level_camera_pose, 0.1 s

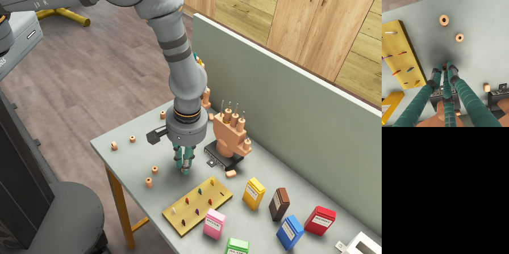R 11 656 495, 0 100 0, -94 0 34, 16. Base. Camera 682, 3 71 70, 100 -4 0
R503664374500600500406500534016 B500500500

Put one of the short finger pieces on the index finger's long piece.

R504657374500600500406500534011
